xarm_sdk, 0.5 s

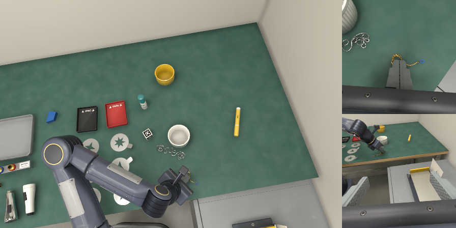R 443 -32 246, -4 93 -36, 100 6 4, 110. L 301 449 16, 37 37 -85, 71 -71 0, 0. Camera 294 357 880, -6 37 -93, 100 2 -5
right.set_servo_cartesian([443.5, -31.5, 245.6, 174.2, -69.0, 98.7])
right.set_gripper_position(850)
left.set_servo_cartesian([300.6, 449.0, 16.0, 180.0, -32.0, 45.0])
left.set_gripper_position(0)

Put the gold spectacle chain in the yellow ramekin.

right.set_servo_cartesian([444.1, -30.8, 245.3, 174.1, -69.0, 98.8])
left.set_servo_cartesian([301.1, 449.9, 50.5, 179.9, -31.7, 46.1])
